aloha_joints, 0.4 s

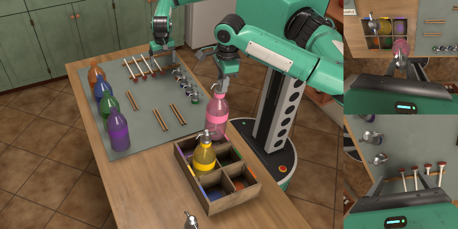R joints 54 49 -62 119 -110 101 -26, 486 -228 95, -2 -1 -100, 100 -3 -2, 96. L joints 113 60 -93 115 -72 100 43, 493 299 352, 1 0 -100, -21 -98 0, 27. Torso joints 702. Base. Camera 979 984 1055, -28 -64 -71, -91 42 -2
[1.980, 1.055, -1.620, 2.005, -1.263, 1.753, 0.759, 0.24, 0.944, 0.860, -1.083, 2.074, -1.915, 1.757, -0.452, 0.88, 0.702, 0.000, 0.000, 0.000]

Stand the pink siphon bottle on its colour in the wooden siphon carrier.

[1.977, 1.056, -1.619, 2.003, -1.265, 1.753, 0.747, 0.00, 0.936, 0.861, -1.088, 2.074, -1.927, 1.749, -0.452, 0.51, 0.702, 0.000, 0.000, 0.000]
